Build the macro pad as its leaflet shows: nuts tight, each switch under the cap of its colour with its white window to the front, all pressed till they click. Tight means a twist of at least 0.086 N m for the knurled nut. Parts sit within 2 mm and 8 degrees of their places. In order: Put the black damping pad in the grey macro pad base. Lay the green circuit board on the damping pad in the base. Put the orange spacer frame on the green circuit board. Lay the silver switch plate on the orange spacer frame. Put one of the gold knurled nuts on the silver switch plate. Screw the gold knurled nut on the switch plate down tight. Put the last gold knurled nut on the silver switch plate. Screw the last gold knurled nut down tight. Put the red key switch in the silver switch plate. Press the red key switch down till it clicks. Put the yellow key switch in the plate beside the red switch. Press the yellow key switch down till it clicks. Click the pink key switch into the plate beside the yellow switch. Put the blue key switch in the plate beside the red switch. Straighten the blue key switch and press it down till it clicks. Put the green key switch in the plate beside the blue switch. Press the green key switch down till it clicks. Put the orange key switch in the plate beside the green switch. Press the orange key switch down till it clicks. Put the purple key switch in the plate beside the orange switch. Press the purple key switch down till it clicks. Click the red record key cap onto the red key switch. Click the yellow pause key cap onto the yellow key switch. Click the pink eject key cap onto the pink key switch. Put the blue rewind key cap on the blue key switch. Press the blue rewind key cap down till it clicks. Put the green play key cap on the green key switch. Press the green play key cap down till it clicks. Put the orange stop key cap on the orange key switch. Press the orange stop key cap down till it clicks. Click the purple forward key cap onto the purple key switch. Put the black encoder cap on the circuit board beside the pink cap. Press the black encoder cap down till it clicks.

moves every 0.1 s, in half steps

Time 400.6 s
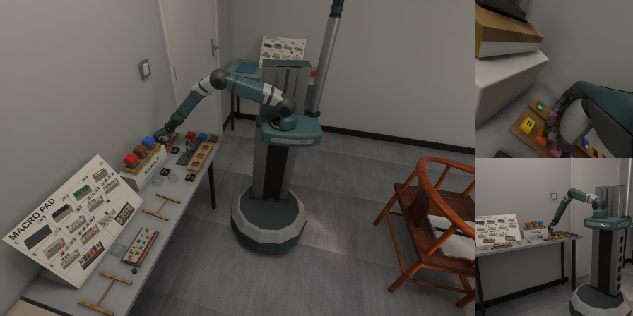C541 R384735550493600497403494523002t518533606i518558607m507543572e478623538

R500486500t501509496m500500497
R500474500m500500497
R500462500500500500500i501493498m500500497
R500458500m500500497
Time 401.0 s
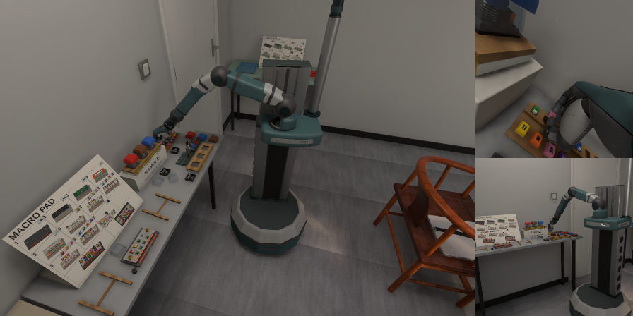C541 R384729550493600497403494523002t517533607i519557607m507543568e480620538

R500460500
R500472500m500500497
hold
Rm500500497
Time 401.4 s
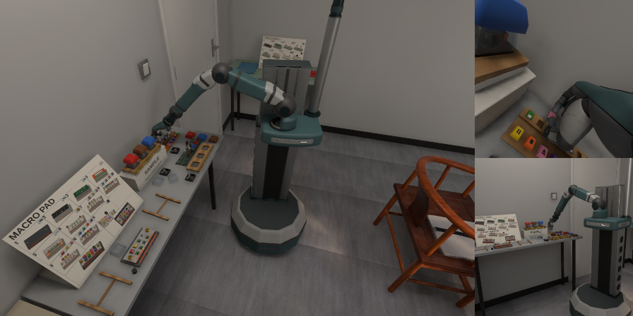C541 R383725550493600497403494523002t517533607i518557608m507543565e481616537

hold
hold
Rt502510494m500501499
hold
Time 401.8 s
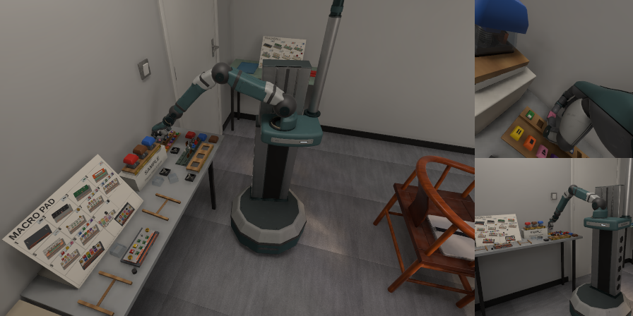C541 R383725550493600497403494523002t517533607i518557608m507544563e481616537

hold
R521496497
R543490492
R566484490
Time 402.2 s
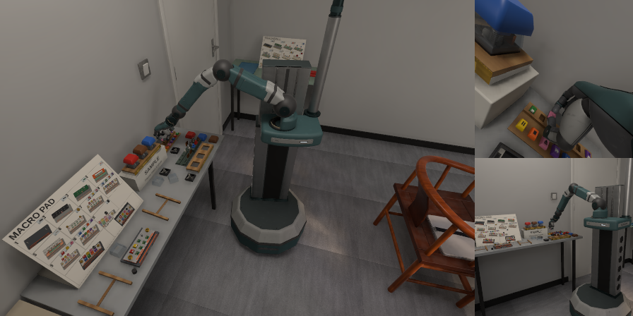C541 R389724549493600497403494523002t517533607i518557608m507544563e483612537

R581482487
R590480486
R592480486
R590482486
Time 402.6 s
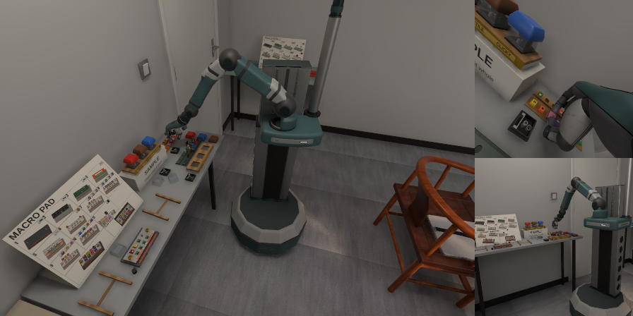C541 R405720547492600497403493524002t517533607i518557608m507544563e491600536

R584484487
R569486490498502499500
R548490493
R525496495
